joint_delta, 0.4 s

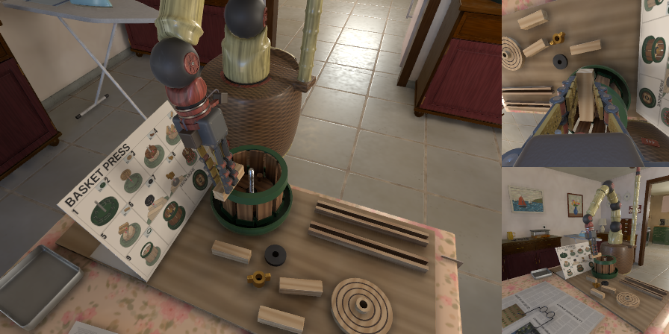R joints -18 6 31 102 23 40 -3, 491 222 1008, -4 25 -97, 6 -97 -25, 27. Torso joints 260. Base. Camera 852 516 1519, -60 -36 -71, -52 86 0

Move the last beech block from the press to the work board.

R552620493383487515435490 B500500500
